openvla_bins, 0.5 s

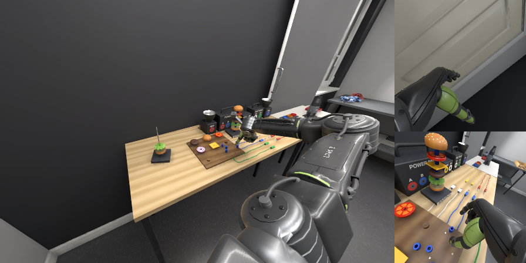R 262 56 785, -22 65 73, 79 -32 52, 43, tips 15 7 124, 15 87 126, 6 43 74, -10 40 66, -21 39 60. L -518 58 -8, -58 -52 63, 79 -17 58, 96, tips 15 12 123, 21 -106 124, 4 -106 125, -13 -107 122, -28 -104 102. Base. Head -50 31. Camera 520, 0 -86 -52

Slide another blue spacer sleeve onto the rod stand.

123 136 136 129 130 129 84 128 134 128 128 121 128 128 128 128 128 128 128 128 128 128 128 128 128 128 128 128 255 128 128 128 128 128 128 128 128 128 128 128 128 128 128 128 128 128 128 128 128
